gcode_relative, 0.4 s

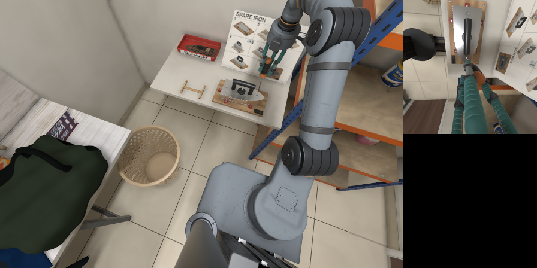R 642 121 249, 0 0 -100, 69 72 -1, 38. Base. Camera -5 191 829, 37 14 -92, 36 -93 0

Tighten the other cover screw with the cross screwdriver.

G91 G1 X-0.4 Y-3.2 Z-21.7 A0.0 B0.0 C0.0 S24.3
